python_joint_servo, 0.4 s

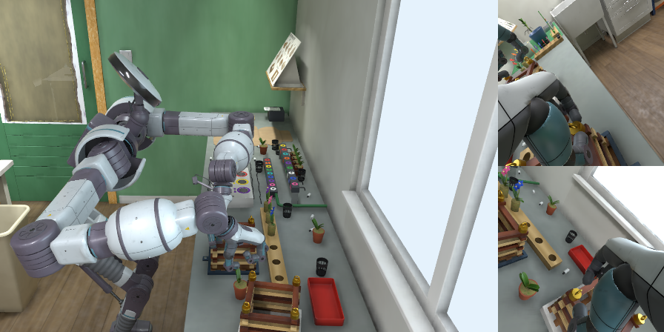R joints 146 101 -100 106 102 -69 -21, 564 -614 199, 0 -1 -100, 90 43 0, 21, tips 24 30 134, 25 87 135, 9 54 92. L joints 124 -1 -91 103 81 -53 15, 469 -386 117, 2 0 -100, 4 100 0, 8, tips 25 -38 133, 26 -77 135, 9 -55 80. Torso joints 339. Base. Camera 507 -1596 976, 5 91 -42, 100 -4 3
right.servo_j([2.555, 1.766, -1.737, 1.858, 1.777, -1.201, -0.364])
right.gripper.move(0.021)
right.move_thumb(0.024, 0.030, 0.134)
right.move_index(0.025, 0.087, 0.135)
right.move_middle(0.009, 0.054, 0.092)
left.servo_j([2.167, -0.022, -1.592, 1.798, 1.408, -0.921, 0.263])
left.gripper.move(0.008)
left.move_thumb(0.025, -0.038, 0.133)
left.move_index(0.026, -0.077, 0.135)
left.move_middle(0.009, -0.055, 0.080)
torso.move(0.339)
base.move(0.000, 0.000, 0.000)

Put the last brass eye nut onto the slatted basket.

right.servo_j([2.555, 1.767, -1.736, 1.860, 1.777, -1.201, -0.362])
right.move_index(0.025, 0.088, 0.135)
right.move_middle(0.009, 0.055, 0.092)
left.servo_j([2.101, -0.057, -1.531, 1.639, 1.794, -1.015, -0.458])
left.gripper.move(0.000)
left.move_thumb(0.024, -0.043, 0.132)
left.move_index(0.027, -0.071, 0.132)
left.move_middle(0.009, -0.056, 0.079)
